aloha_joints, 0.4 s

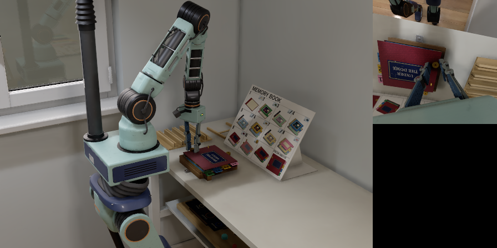R joints 1 36 35 128 -44 30 -135, 351 186 75, 0 -1 -100, -42 91 -1, 29. Torso joints 398. Base. Camera -582 -1499 954, 44 82 -37, 88 -48 -1
[0.011, 0.626, 0.619, 2.231, -0.776, 0.519, -2.356, 0.21, 0.398, 0.000, 0.000, 0.000]

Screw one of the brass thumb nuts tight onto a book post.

[0.094, 0.667, 0.716, 2.230, -0.876, 0.565, -2.700, 0.01, 0.398, 0.000, 0.000, 0.000]
